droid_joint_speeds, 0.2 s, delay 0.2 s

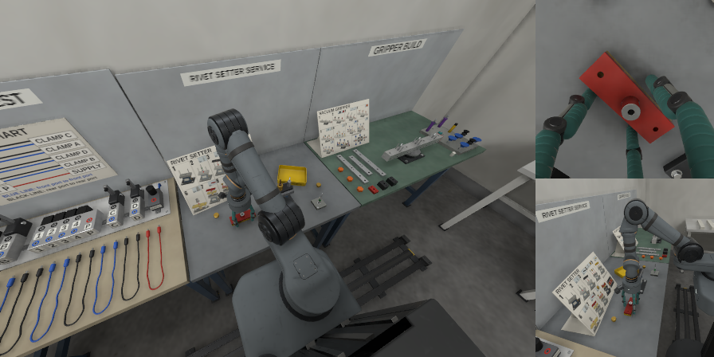R joints -3 -12 46 137 4 -4 103, 464 76 14, 1 0 -100, 100 1 1, 76. Torso joints 792. Camera 11 138 823, 60 -26 -75, -40 -92 0

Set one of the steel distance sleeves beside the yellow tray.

[-0.06, 0.09, -0.39, 0.09, -0.04, 0.34, -0.17, 0.41, 0.000]
